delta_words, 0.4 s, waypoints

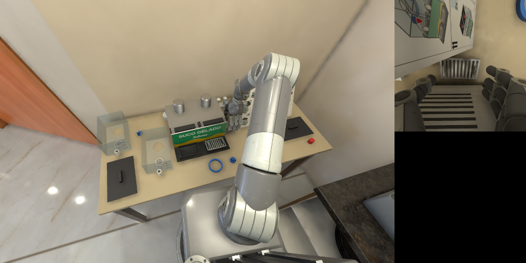R 214 848 672, -10 99 -4, 23 -2 -97, 112, tips 0 -68 176, 30 66 178, 0 67 178, -30 66 178. Base. Camera 921, 0 82 57, 100 0 0

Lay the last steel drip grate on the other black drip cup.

R down 43 tipaway 0 close 1t500500500i500500500m500500500r500500500 B500500500
